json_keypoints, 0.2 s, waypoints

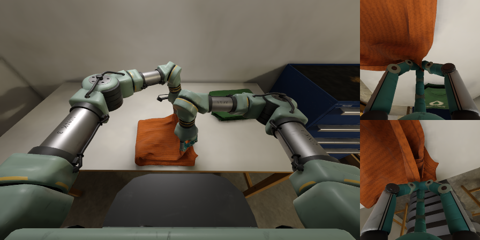R 390 -25 892, -7 0 -100, -80 -59 6, 0, tips 0 -8 143, 5 1 141, -6 5 143. L 612 0 892, 0 -15 -99, 81 58 -9, 0, tips 0 10 144, 6 -5 142, -5 -3 142. Base. Head 0 48. Camera 106 0 1388, 67 0 -75, 0 -100 0
{"right": {"points": [398.6, -24.9, 1012.0, 398.0, -19.4, 891.8, 381.9, -31.2, 893.0], "thumb": [0.0, -8.0, 142.9], "index": [4.9, 1.2, 141.4], "middle": [-6.3, 5.1, 143.2]}, "left": {"points": [611.7, 18.1, 1010.4, 619.7, 5.5, 890.9, 603.5, -6.2, 892.7], "thumb": [0.0, 9.8, 143.7], "index": [6.2, -4.7, 142.2], "middle": [-4.8, -3.0, 142.1]}, "base": [0.0, 0.0, 0.000], "head": [0.001, 0.836]}

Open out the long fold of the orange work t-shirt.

{"right": {"points": [388.7, -0.4, 1042.4, 397.7, 20.5, 923.6, 373.0, 3.4, 922.5], "thumb": [0.0, 5.7, 134.4], "index": [-13.5, -7.6, 127.7], "middle": [14.7, -8.8, 126.1]}, "left": {"points": [607.0, 48.5, 1043.0, 618.3, 40.8, 922.9, 595.0, 24.0, 925.2], "thumb": [0.0, -6.5, 134.0], "index": [-11.8, 6.7, 128.6], "middle": [14.4, 7.9, 127.1]}, "base": [0.0, 0.7, 0.000], "head": [-0.001, 0.836]}
